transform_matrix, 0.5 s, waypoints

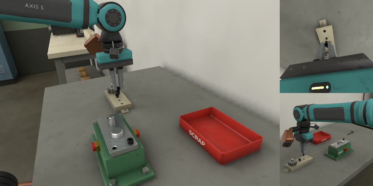R 530 -70 76, 0 0 -100, -98 18 0, 12. Camera 279 -635 323, 47 78 -42, 84 -54 -7
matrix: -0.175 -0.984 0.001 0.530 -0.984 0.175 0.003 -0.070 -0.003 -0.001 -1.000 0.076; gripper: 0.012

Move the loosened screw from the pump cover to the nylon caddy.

matrix: -0.176 -0.984 0.001 0.530 -0.984 0.176 0.003 -0.070 -0.003 0.000 -1.000 0.058; gripper: 0.000
